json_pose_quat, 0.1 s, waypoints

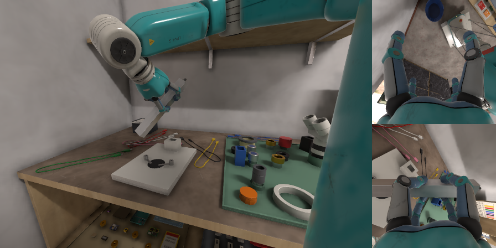R 472 -362 235, 30 -80 -53, -86 -46 22, 39, tips 0 -26 122, 26 0 122, 0 27 122, -26 0 122. L 373 302 397, -5 1 -100, 28 -96 -2, 126, tips 0 73 123, 73 0 123, 0 -73 123, -73 0 123. Base. Head -49 14. Camera 138 -71 268, 64 -73 -25, -75 -66 0
{"right": {"position": [0.472, -0.362, 0.235], "rotation": [0.326, 0.776, -0.403, 0.360], "gripper": 0.039, "thumb": [0.000, -0.026, 0.122], "index": [0.026, 0.000, 0.122], "middle": [0.000, 0.027, 0.122], "ring": [-0.026, 0.000, 0.122]}, "left": {"position": [0.373, 0.302, 0.397], "rotation": [0.006, -0.990, -0.139, 0.022], "gripper": 0.126, "thumb": [0.000, 0.073, 0.123], "index": [0.073, 0.000, 0.123], "middle": [0.000, -0.073, 0.123], "ring": [-0.073, 0.000, 0.123]}, "base": [0.000, 0.000, 0.000], "head": [-0.851, 0.250]}

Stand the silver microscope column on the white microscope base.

{"right": {"position": [0.506, -0.356, 0.247], "rotation": [0.404, 0.768, -0.319, 0.382], "gripper": 0.024, "thumb": [0.000, 0.000, 0.109], "index": [-0.011, 0.000, 0.099], "middle": [0.000, -0.010, 0.100], "ring": [0.010, 0.000, 0.100]}, "left": {"position": [0.373, 0.303, 0.397], "rotation": [0.008, -0.990, -0.142, 0.023]}, "base": [0.001, 0.000, 0.000], "head": [-0.849, 0.251]}
